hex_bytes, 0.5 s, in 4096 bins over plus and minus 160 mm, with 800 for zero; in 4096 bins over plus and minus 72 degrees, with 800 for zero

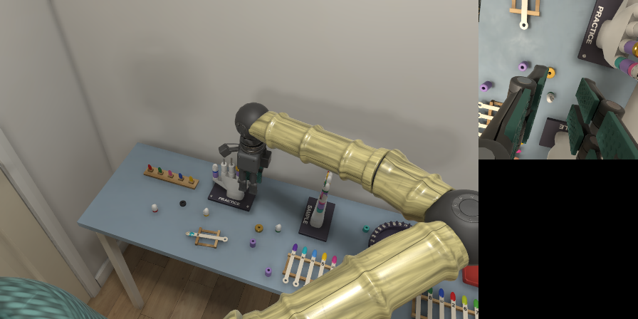R 35 826 672, 0 100 1, 35 -1 94, 32. Base. Camera 1824, 0 74 68, 100 0 0

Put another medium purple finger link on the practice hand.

4D6322BD68088007F2B6E800800800
